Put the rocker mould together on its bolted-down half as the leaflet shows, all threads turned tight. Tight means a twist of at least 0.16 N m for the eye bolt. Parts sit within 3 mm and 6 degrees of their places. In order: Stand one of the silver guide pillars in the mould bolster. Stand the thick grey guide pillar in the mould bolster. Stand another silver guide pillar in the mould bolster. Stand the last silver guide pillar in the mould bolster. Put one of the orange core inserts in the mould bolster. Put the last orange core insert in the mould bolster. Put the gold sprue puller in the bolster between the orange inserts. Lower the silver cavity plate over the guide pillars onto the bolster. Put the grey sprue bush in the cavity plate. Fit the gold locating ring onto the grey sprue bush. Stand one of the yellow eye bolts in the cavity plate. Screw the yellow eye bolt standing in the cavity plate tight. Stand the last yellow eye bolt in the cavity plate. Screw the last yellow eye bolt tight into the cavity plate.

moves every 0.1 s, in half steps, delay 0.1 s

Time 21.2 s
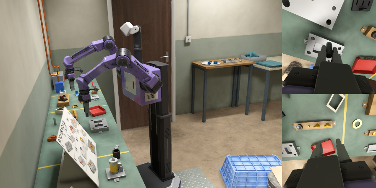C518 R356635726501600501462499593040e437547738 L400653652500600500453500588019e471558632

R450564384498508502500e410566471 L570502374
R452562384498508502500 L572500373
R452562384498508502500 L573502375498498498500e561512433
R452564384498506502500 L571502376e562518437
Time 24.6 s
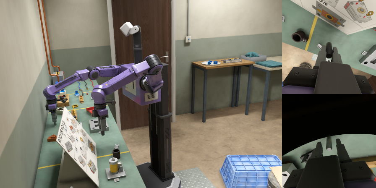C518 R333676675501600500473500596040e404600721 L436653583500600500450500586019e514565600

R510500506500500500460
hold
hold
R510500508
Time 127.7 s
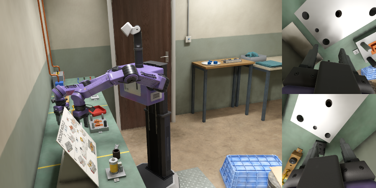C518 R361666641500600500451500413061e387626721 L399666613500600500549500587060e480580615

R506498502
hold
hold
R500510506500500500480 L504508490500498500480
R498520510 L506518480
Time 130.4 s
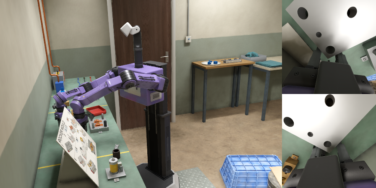C518 R361675641499600502451502413042e388629722 L398675609502600499548500588041e479584614

R566418530e486482522 L540420562
R578436544496498498500 L552436576
R584454552 L558454584
R588470558 L564472586
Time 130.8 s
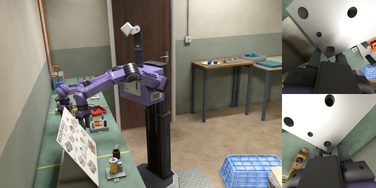C518 R368664647499600502451501413042e383627731 L406664616501600499547501588041e486573614

R592480560e486500550 L568482588
R594486562498498496500e490504548 L570486588
R594490562e492504546 L570488588502502502500
R594490562e492496544 L568490588
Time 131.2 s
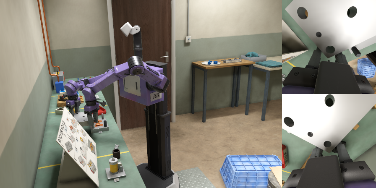C518 R380662659498600501452500412042e380627743 L418663628501600499547500588041e493565616

R592492562e494496540 L568492586
R588494558e496498538 L562494582502502504500
R580498552e500504526 L556496574
R562504534e502508512 L538500558502502504500
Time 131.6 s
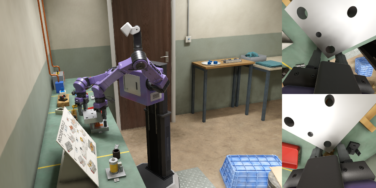C518 R391663670498600501453500412042e379626753 L430663639501600499546500589041e497559619

R544508516e502508500 L518506540
R528506502 L502504524
hold
hold
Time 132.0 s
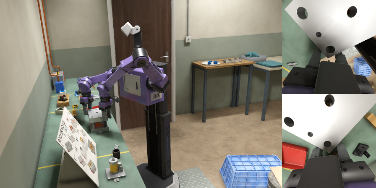C518 R396665674499600501453500412042e380627755 L434665644502600500546500589041e497558620

R520492494498500498500
hold
hold
hold
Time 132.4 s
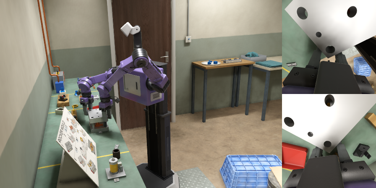C518 R396665674499600501453500412042e380627756 L434665644502600500546500589041e497558620

R518490494498502498500 L492488514500504504500
L492486514
R520492496 L492490516
R520498496498502496500 L492496516
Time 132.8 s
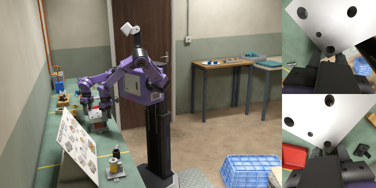C518 R396665674499600501452500412042e380627756 L434665644502600499546500589041e497558620

R518504494 L492502516
R518508492 L492506514
R518510492 L492508514
R518510494 L492510514
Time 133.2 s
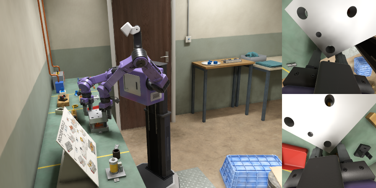C518 R396666675499600500452500412042e380628757 L434666644502600499546500589041e497558620

R518504494 Le482520492
L492498514
hold
hold
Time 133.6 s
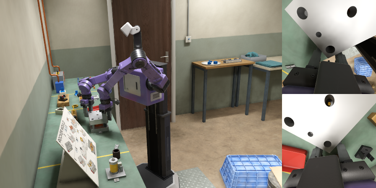C518 R396669675499600500452500412042e380629757 L434668644502600499547500588041e495559620

R520502492 L492500514500504504500
R520512494498502498500 L492510514
R518518494 L492518514
R518520494 L490520514
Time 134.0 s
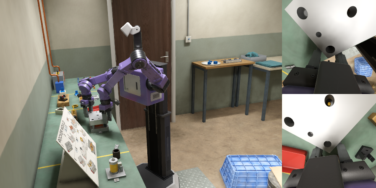C518 R396671675499600500452500412042e381631757 L434670644502600499547500588041e494560620

R518520492e508526482 L492518514
R520520492 L492518514
R518516492 L492516514
R518514494500502498532 L492512514502504504533
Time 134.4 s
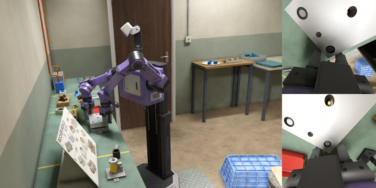C518 R396675675499600500452500412042e382634758 L434675644502600499547500588041e491562620

L492504514
L500504506
hold
R502500500 L502500500
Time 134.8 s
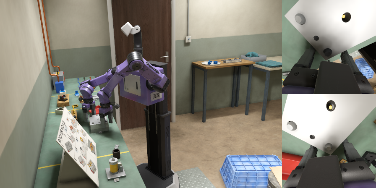C518 R398676674500600500451500413074e382634756 L433676646501600500548500588074e490563621

R502488500 L502486502
R502472502 L502466502
R502448502 L506434498
R500432502498502500500e490464486 L508408490e550480482
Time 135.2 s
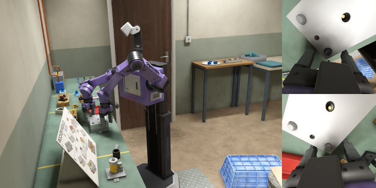C518 R398674674500600500451500413074e381632756 L433673646501600500549500587074e493561621

R488432506500510500500e490464494 L520398466e570480470
R476446514500520500474 L532406438500500500520e582488458
R456464522500532500500 L546430408e588500450
R444478528500538500500 L556454388e588512444
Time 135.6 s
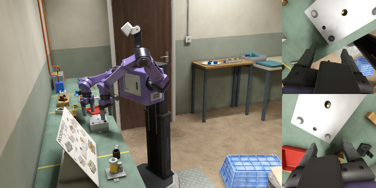C518 R395663675500600500445500416048e379626758 L436657639500600500549500587092e507556616

R436488532500542500500 L562476378e584524444
R436492532500540500500 L564492374e578532446
R446496528502534500500 L564500372e574538450
R454498524502530500500 L564502372
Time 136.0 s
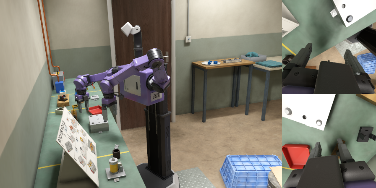C518 R386661680500600499429500429048e379623764 L444652622500600500549500587094e520558609

R454502524502530502500 L564504374
R448506526500534502500 L560504382
R440512530500538502500 L550504406
R436518534500542500500 L536502434
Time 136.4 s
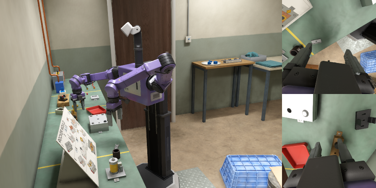C518 R377661684500600500417500444048e380622768 L453652601500600501549500587094e534564603

R444530530500542500500e504514508 L522502462
R456540526500538500500
R474542516500528500500 L506502494500498500500
R488538508500520502500
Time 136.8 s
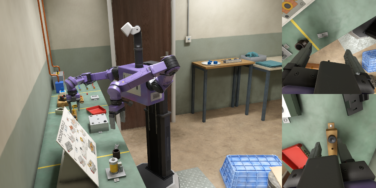C518 R366666689500600500406500467048e381623773 L457652592500600500549500587094e539567602

R498524502
hold
hold
hold
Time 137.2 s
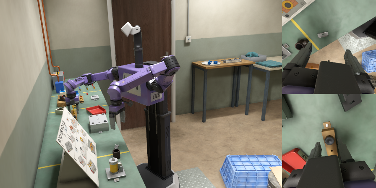C518 R365670689500600500404500473048e382624773 L458652592500600500548500588094e539567602

R502508502
R502516502
R502528502
R502536502
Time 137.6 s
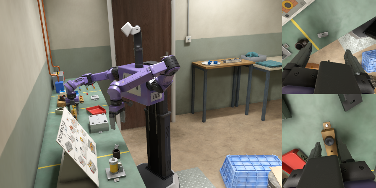C518 R365672689500600500404500473048e382624774 L458652592500600500548500588094e539567602

R502536502
R502528502
R502516500
hold
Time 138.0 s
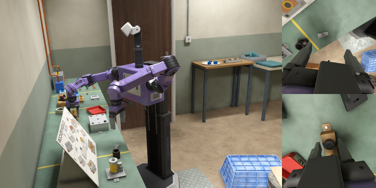C518 R365677690500600500404500473048e382626774 L457652592500600500548500588094e539567602

hold
R502500502500500500460
R502500502500500500460
R502500502500500500470
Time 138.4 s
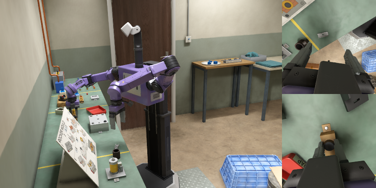C518 R365678689500600500404500473029e382626774 L457652592500600500548500588094e539567602

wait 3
R502488502e498508482
R502472500 Le482508490
R504454500
R504442500
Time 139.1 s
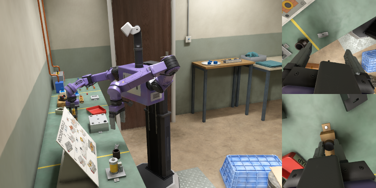C518 R365676690500600500404500473029e382626774 L457652592500600500548500588094e539567602

R510428498
R522420490
R548422474e486476458
R576432456
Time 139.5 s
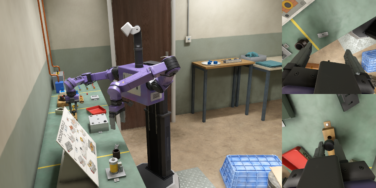C518 R367663689500600500404500473029e381620772 L457652592500600500548500588094e539568601

R598452442
R610468434e486488416
R616484432
R618494432
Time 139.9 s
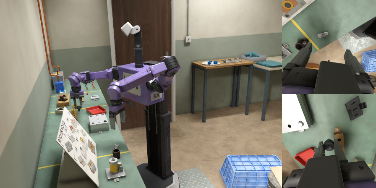C518 R380655680500600500404500473029e379617764 L457652592500600500548500588094e539567601

R618500432e498500404
R618502432e504500398
R614506434e510502396
R608510438e516506400
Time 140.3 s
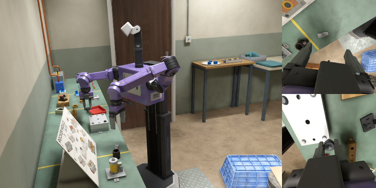C518 R399655669500600501404500473029e378616749 L457652592500600500548500588094e539568601

R584520452e516512422
R556528468
R528534486
R512532496
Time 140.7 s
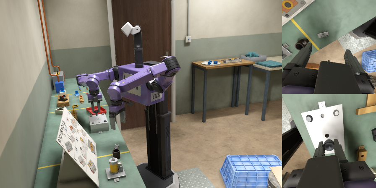C518 R414658660499600501404500473029e380616736 L458652592500600500548500588094e539568601

R504522502
hold
hold
hold
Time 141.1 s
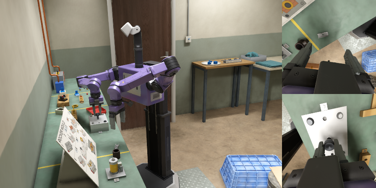C518 R415662659500600500404500473029e381618735 L457652592500600500548500588094e539568601

R502504500
R502506502498500500500
R502508502
R502508502
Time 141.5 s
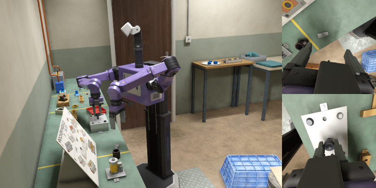C518 R415663659500600500404500473029e381619736 L457652592500600500548500588094e539568601

R502510500
R502510500
hold
R504504502
